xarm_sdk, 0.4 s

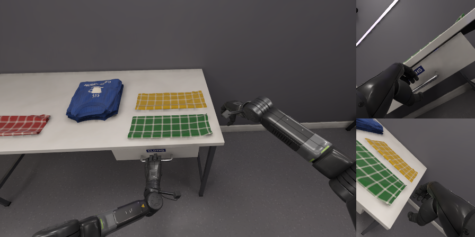R 603 -258 944, 17 3 -99, 97 17 17, 40, tips 15 20 124, 21 75 125, 4 74 125, -13 75 122, -27 77 110. L 505 72 739, 71 0 -71, -71 0 -71, 33, tips 15 -22 124, 21 -71 125, 4 -71 125, -12 -72 122, -28 -74 109. Base. Head -3 45. Camera 73 -5 1484, 71 -4 -70, -5 -100 0
right.set_servo_cartesian([602.8, -258.1, 943.6, 170.1, 0.2, 100.2])
right.set_gripper_position(354)
right.move_thumb(14.7, 19.6, 124.3)
right.move_index(21.2, 74.6, 125.2)
right.move_middle(3.6, 74.4, 125.3)
right.move_ring(-12.8, 74.9, 121.8)
right.move_little(-27.3, 76.8, 109.5)
left.set_servo_cartesian([504.8, 72.0, 738.6, -134.8, -0.1, -90.0])
left.set_gripper_position(296)
left.move_thumb(15.1, -22.5, 124.3)
left.move_index(21.2, -70.9, 125.1)
left.move_middle(4.0, -70.9, 125.3)
left.move_ring(-12.5, -71.6, 121.6)
left.move_little(-28.0, -73.9, 109.0)
base.move(0.0, 0.0, 0.0)
head.move(-2.9, 44.7)

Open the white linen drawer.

right.set_servo_cartesian([603.0, -258.2, 943.5, 170.1, 0.3, 100.2])
right.set_gripper_position(351)
right.move_thumb(14.9, 19.6, 124.3)
right.move_index(21.2, 74.1, 125.1)
right.move_middle(3.7, 73.8, 125.2)
right.move_ring(-12.8, 75.0, 121.8)
right.move_little(-27.3, 77.0, 109.5)
left.set_servo_cartesian([521.8, 71.5, 722.6, -134.8, -0.1, -90.0])
left.set_gripper_position(224)
left.move_thumb(15.3, -29.4, 123.3)
left.move_index(21.2, -67.4, 124.6)
left.move_middle(4.1, -67.8, 124.8)
left.move_ring(-12.5, -69.4, 121.6)
left.move_little(-27.5, -71.9, 109.0)
base.move(-0.1, 0.0, 0.0)
